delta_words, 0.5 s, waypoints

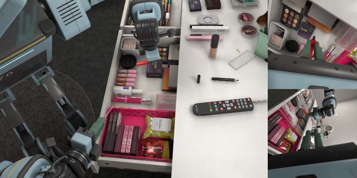R -168 788 444, 37 24 90, 15 -97 20, 11. L -6 933 802, 7 98 19, 13 18 -97, 12. Camera 1748, -7 81 58, 100 9 0

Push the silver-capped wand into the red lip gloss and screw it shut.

R right 1 down 12 away 1 tipnear 9 ccw 2 tipright 5 close 11 L away 1 tipaway 5 cw 62 tipleft 12 close 12
